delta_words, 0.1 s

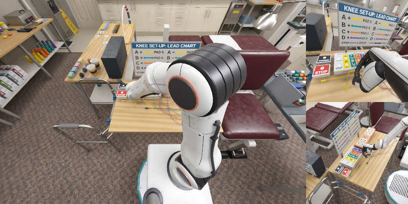R -117 656 549, -32 93 21, 54 0 84, 0, tips 25 58 154, 27 73 157, 10 64 89, -15 61 79, -31 59 72. Base. Head 0 54. Camera 864, 0 81 58, 100 0 0

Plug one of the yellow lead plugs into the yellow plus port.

R right 8 up 12 near 19 ccw 9t502519490i504482488m500500500r500500500l501500500
